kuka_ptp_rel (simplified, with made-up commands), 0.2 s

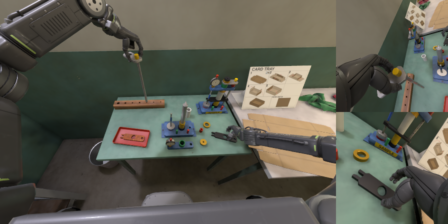R joints 71 72 -121 98 10 -30 108, 458 -413 39, 4 10 -99, 94 -33 1, 53, tips 13 6 105, 20 72 105, 6 72 105, -8 34 56, -18 33 50. L joints 107 32 -87 71 103 -69 -5, 624 110 470, -1 0 -100, -70 72 0, 35, tips 13 -14 105, 19 -61 105, 6 -61 105, -8 -36 47, -18 -35 43. Torso joints 783. Base. Head -3 50. Camera 132 -5 688, 64 -3 -77, -5 -100 0

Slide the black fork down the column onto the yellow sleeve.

R: PTP_REL {A1 -0.25, A2 -0.16, A3 0.10, A4 -0.25, A5 -0.20, A6 0.09, A7 0.24}
L: PTP_REL {A1 -0.01, A2 -0.04, A3 0.00, A4 -0.07, A5 0.01, A6 -0.01, A7 -0.03}
L: GRIP(19.8)
